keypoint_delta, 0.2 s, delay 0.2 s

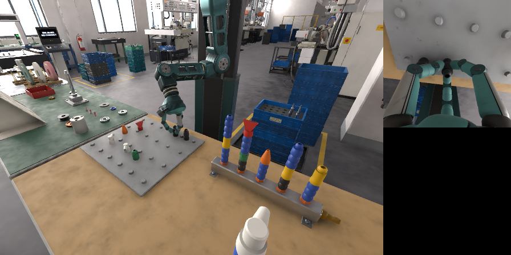R -76 403 646, 0 100 0, -54 0 84, 16, tips 0 -15 152, 14 8 152, -15 9 151. Base. Camera 438, 0 52 85, 100 1 0

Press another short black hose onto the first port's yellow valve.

R500483500499499503503499496t500524485i470482476m529482478
